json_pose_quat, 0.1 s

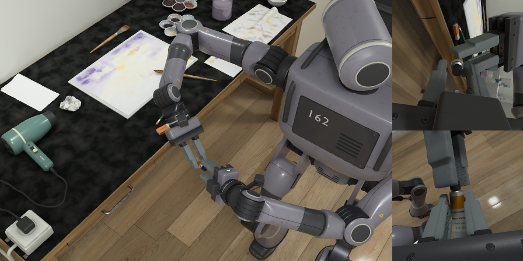R 370 -274 895, 21 73 -65, 94 -34 -7, 22. L 383 -238 901, -34 -86 -38, -40 -23 88, 31. Camera 1008 199 1945, -52 -40 -75, -61 79 1
{"right": {"position": [0.370, -0.274, 0.895], "rotation": [0.265, -0.750, -0.512, -0.324], "gripper": 0.022}, "left": {"position": [0.383, -0.238, 0.901], "rotation": [0.555, 0.785, -0.274, -0.023], "gripper": 0.031}}

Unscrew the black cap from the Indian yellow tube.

{"right": {"gripper": 0.018}, "left": {"position": [0.382, -0.239, 0.901], "gripper": 0.000}}
